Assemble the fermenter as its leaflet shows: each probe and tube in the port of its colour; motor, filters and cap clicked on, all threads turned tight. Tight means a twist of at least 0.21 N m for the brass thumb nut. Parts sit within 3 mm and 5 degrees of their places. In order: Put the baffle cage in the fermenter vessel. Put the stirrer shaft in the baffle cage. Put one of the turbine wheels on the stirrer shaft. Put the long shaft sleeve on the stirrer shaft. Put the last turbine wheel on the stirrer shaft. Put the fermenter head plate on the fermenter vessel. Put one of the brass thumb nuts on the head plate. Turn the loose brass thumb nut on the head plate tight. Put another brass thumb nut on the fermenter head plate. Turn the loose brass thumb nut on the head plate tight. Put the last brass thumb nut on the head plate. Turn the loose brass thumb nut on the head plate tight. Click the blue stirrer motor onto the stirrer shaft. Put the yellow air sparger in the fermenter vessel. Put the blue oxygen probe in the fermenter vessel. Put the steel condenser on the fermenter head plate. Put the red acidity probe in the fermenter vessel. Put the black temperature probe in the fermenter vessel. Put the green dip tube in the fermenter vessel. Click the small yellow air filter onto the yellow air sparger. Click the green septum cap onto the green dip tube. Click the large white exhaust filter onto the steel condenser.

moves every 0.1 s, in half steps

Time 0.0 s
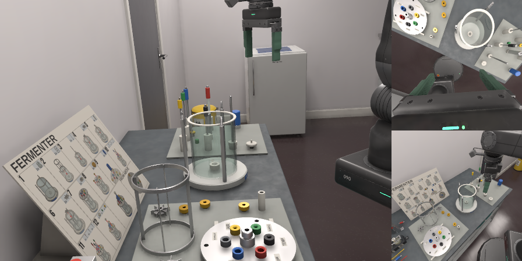C519 R542538500500600500454500589110e634468497

hold
B501495500
B504482500
R499500502 B507466500
B510455500
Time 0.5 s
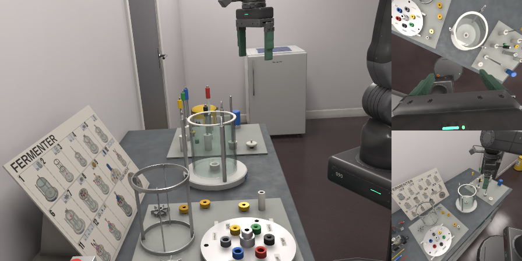C519 R536538508500600500454500589110e629468502

B510453500
B509460500
B505474500
hold
hold
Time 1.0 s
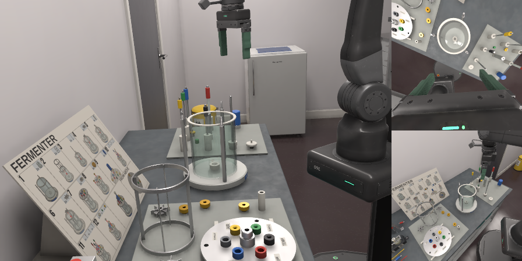C519 R526538520500600500454500589110e618468516

hold
hold
hold
R499500502
hold
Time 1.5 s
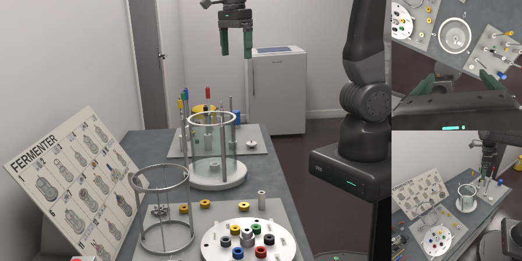C519 R527538520500600500454500589110e618468516

hold
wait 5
R499500497500500500475
R493504484
R483510466
R470520439500498500500
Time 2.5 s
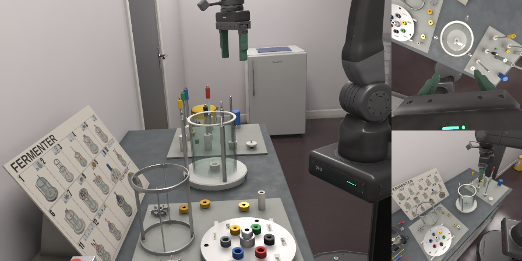C519 R524539515500600500454500589085e616468515

R457528417
R452530408500498500500
R450528408
R451528406499498502500
R453530406
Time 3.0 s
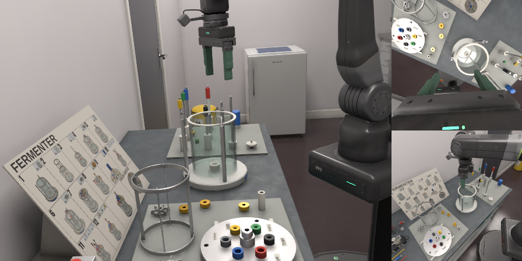C519 R510547490500600501452499588085e601471508

R453530406497498501500
R452530408
R452530408500498500500
R453530406500496500500
R453528406
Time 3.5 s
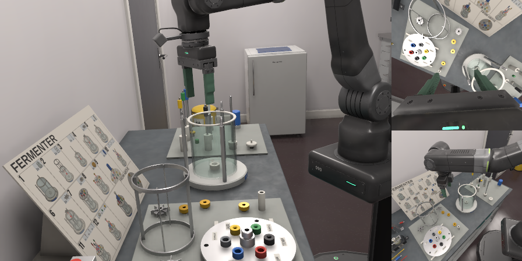C519 R497556465501600501450500587085e584478495

R454528409497498501500
R454528409
R453528411499498502500
R455528416
R461524425
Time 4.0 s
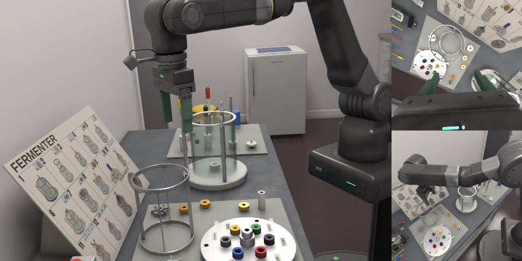C519 R484564441500600501449500586085e569490480

R468518438497498501500
R478514453
R486510471
R491504484500500500500
R497500492
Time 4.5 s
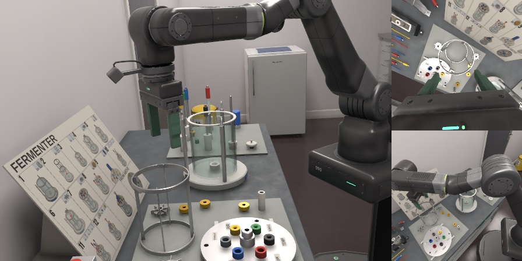C519 R478567431500600500448500586085e562499472

hold
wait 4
R503498503
hold
hold
hold
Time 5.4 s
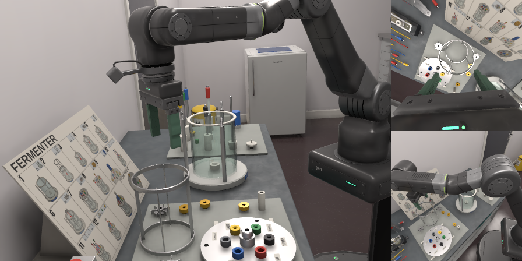C519 R479567431500600500448500585085e562499472

R498512499
R494526498500498500500
R489548496
R486562492500498500500
R484568492
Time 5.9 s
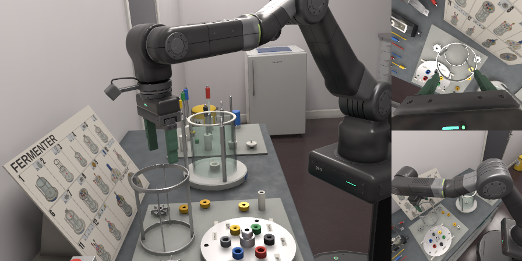C519 R476577429500600500447500585085e558503469

R488562493499498502500
R494548498
R500532500
R502520501
R502512501500500500525
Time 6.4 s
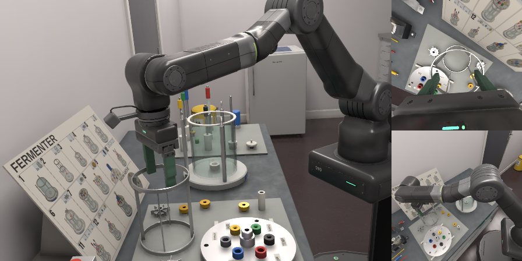C519 R474589428500600500446500584085e556507467

hold
R501500503
hold
hold
R502498501
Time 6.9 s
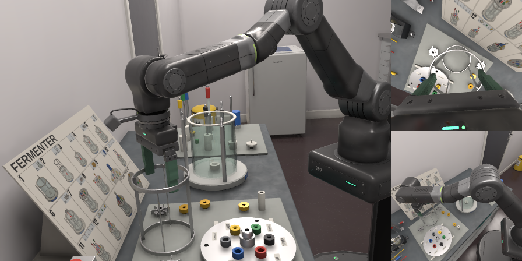C519 R474590428500600500446500584102e555507467

hold
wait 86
R502480501
R503458503
R505426515
R507408531
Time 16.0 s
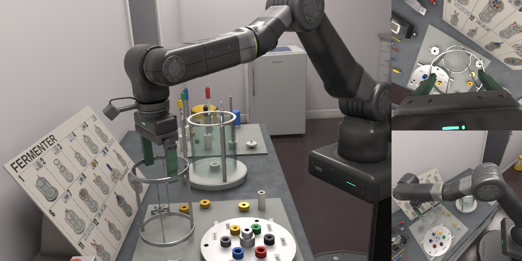C519 R475582429500600500446500584103e557505469

R513406554
R519416574500502500500
R522422582
R522424582500502500500
R524426582
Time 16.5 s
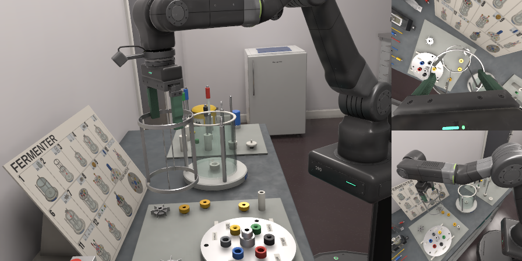C519 R479559447500600500447500585103e565492481

R523428584500502500500
R524430587
R525432589500502500500
R527436590500502500500
R529438591
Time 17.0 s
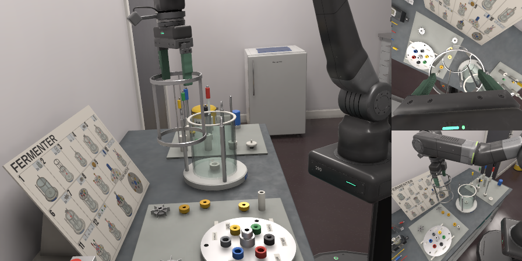C519 R486541471500600500449500586103e575482495

R533444592500502500500
R537450594
R547466595502502501500
R552480593502502501500
R555500584500502500500
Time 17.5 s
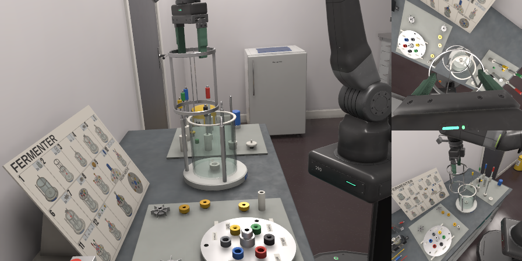C519 R496531496500600500450500587103e589474506

R552518572500502500500
R541530550
R528534532
R516528515
R507518505
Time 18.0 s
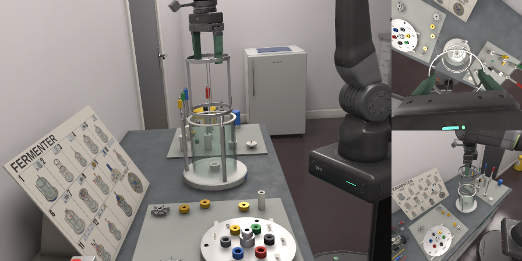C519 R505538508500600500451500587103e598471511

R503508499
hold
hold
hold
hold
hold
hold
R502498501
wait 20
R503504499500502500500
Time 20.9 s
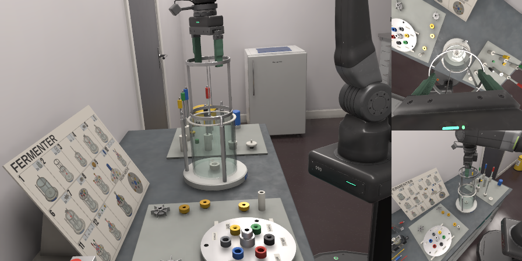C519 R506540509500600500451500587103e598471511

R501512498
R501516498
R502518501
R504526501
R502540501
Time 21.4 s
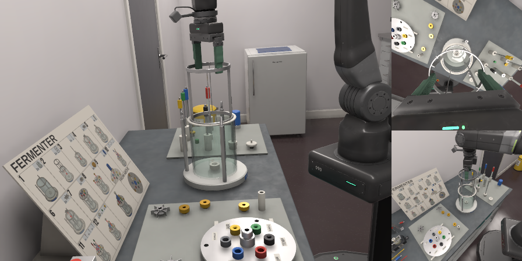C519 R505546508500600500451500587103e597471511

R503558499
R503574499
R503580499
R502582501
R504582501
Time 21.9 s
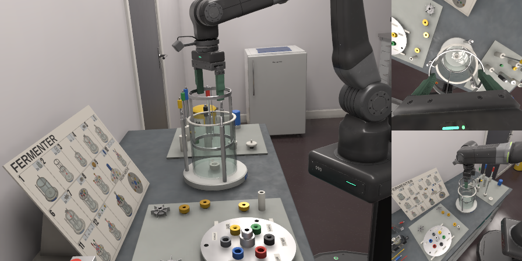C519 R505566508500600500451500587103e592473510

R504578500
R503566499
R503550499
R504534501
R502520501
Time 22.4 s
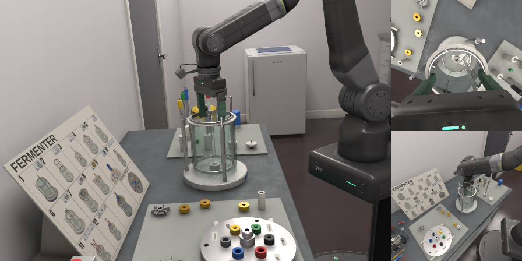C519 R505583508500600500451500587103e585475508

R502508501
hold
hold
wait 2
R504498500
hold
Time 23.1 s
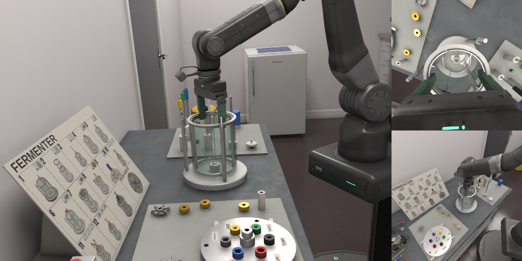C519 R505584508500600500451500587103e584476508

R503496499
hold
R503498499
R503498499
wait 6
R502498501500500500490
R502498501500500500490
R502498501500500500490
hold
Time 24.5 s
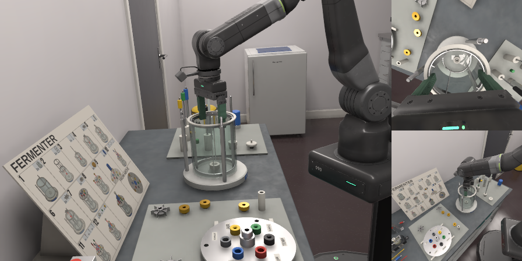C519 R506584508500600500451500587096e584476508

hold
R503498499500500500492
hold
hold
hold
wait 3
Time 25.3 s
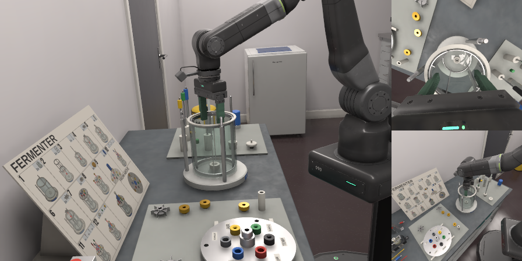C519 R506584508500600500451500587085e584476508

R502484501
R502464501
R503442503
R505428508500500500460
R514438531500502500460
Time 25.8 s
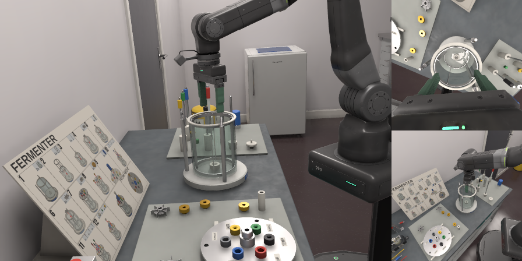C519 R506571510500600500452500587085e589474510

R522458554500504500460
R529472574500504500500
R533478586500504500460
R535488591500506500478
R535496593502506501500
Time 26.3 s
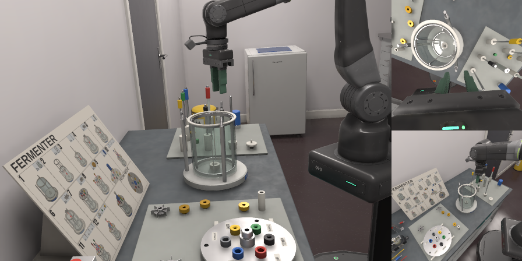C519 R514565531500600499456501590028e598471516

R535500593503506499500
R534500590501506498500
R531502581500506500500
R526502570502504501500
R521500556
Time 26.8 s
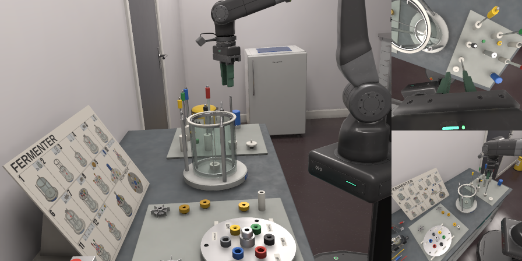C519 R522566553500600500460500592028e601470521

R517500543500502500500
R513500528500504500500
R508500518
hold
hold
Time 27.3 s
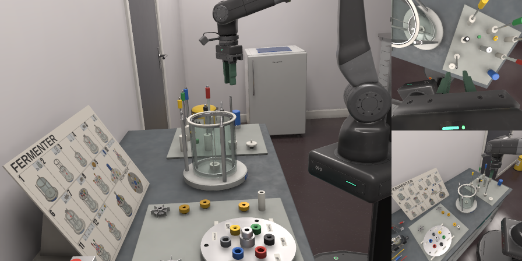C519 R524566559500600499461500592028e601471522

hold
hold
hold
R501500498
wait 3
R501516498
R501534498
R501556498
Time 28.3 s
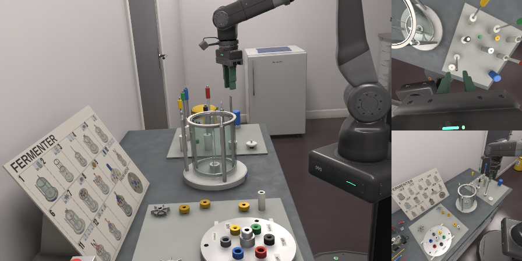C519 R524571559500600500461500592028e599471523

R503568499
R503560499
R501542498502498501500
R501526498
R501514498500500500500
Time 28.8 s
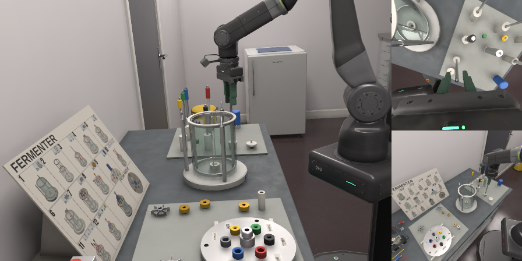C519 R524584559500600500461500592028e592473524

R503504499
R503500499
R503500499500500500472
hold
hold
hold
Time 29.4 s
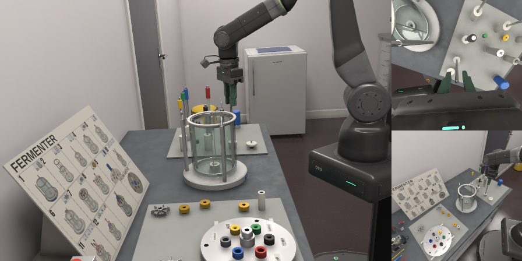C519 R524585559500600500461500592015e592473525

hold
hold
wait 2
R501480498
R501456498
R500426496
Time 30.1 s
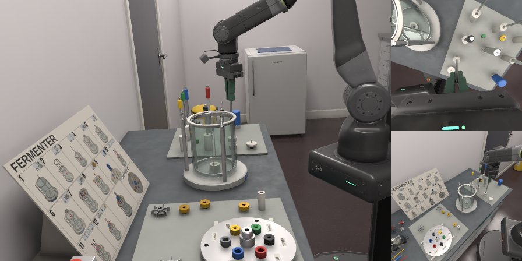C519 R524580559500600500461500592007e594472524

R495404492
R480400475
R463406458500502500500
R453412450
R452416447500502500500
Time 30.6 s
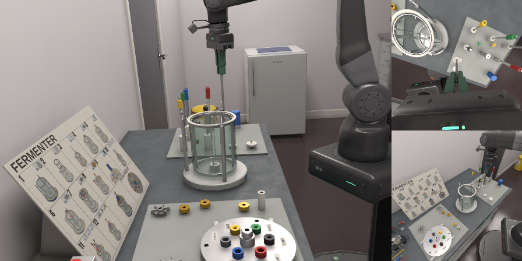C519 R517555551501600500462500592007e600471520

R452420441500504500500
R452422436
R457426429499502502500
R466430422499504502500
R481440411
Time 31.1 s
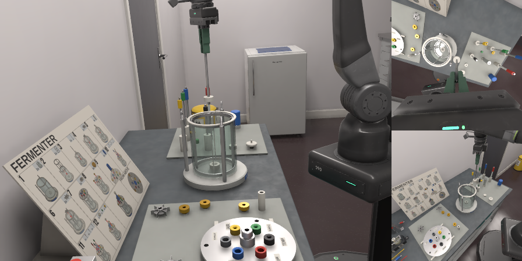C519 R504533531501600500465500594007e595472517

R494450405500502500500
R506462408500502500500
R513476417499502502500
R515504435497502501500
R511536455
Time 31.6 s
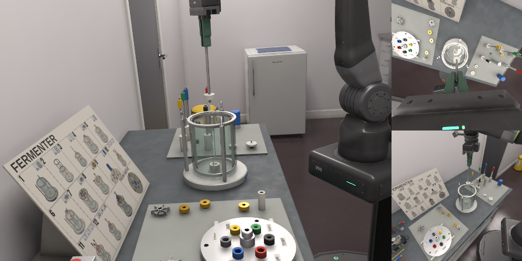C519 R505529510500600500467500594007e598471512

R504574478
R502598494
R502608501
R504608501
R504600501
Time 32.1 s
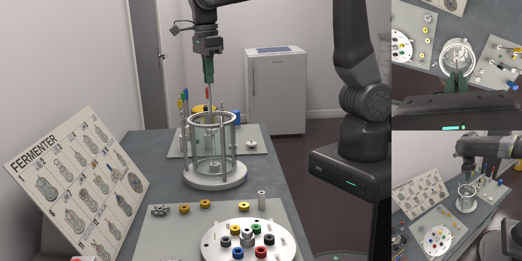C519 R505553508500600500467501594007e595472511

R502590501
R502574501
R503556499
R504536500
R504522501
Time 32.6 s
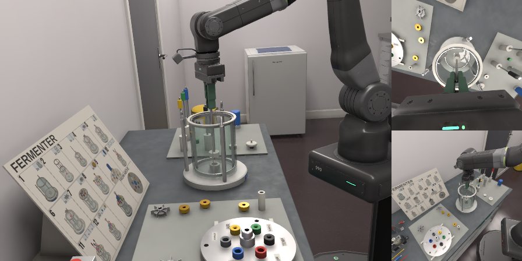C519 R506573508500600500467501594007e589474509

R502508501
hold
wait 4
R504496501
hold
hold
